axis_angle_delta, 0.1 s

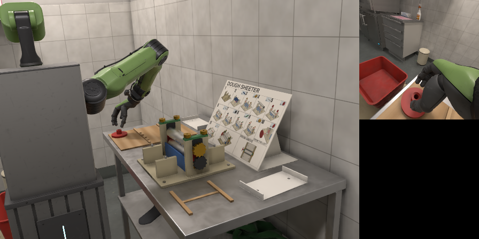R 493 -348 70, -13 35 -93, 94 34 0, 42, tips 15 19 124, 24 75 126, 7 75 126, -10 40 66. Base. Camera -1063 8 533, 88 -39 -28, -42 -90 -6

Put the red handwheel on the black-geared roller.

position: 0.0 0.0 -2.7; gripper: 4.2; thumb: 0.0 0.0 0.0; index: 0.0 0.0 0.0; middle: 0.0 0.0 0.0; ring: 0.0 0.0 0.0
base: 0.0 0.0 0.0
